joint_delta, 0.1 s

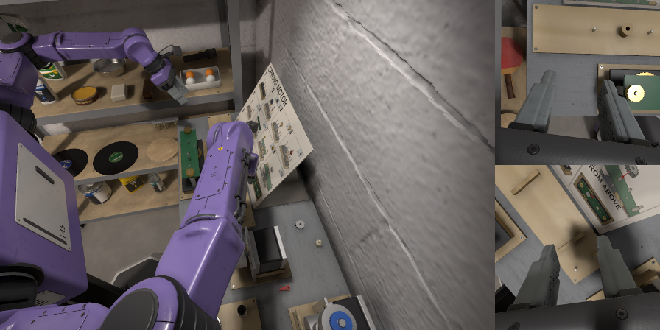R joints 120 31 60 99 92 68 -5, 539 -71 172, 19 20 -96, 71 -70 0, 41. L joints 132 81 52 115 73 74 -15, 519 336 189, 41 -21 -89, -45 -89 0, 45. Torso joints 780. Base. Camera 374 -417 721, 29 54 -79, 87 -49 -2

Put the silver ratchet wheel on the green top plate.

R454569489462499438418502 L500518499501492482505502 B500500500
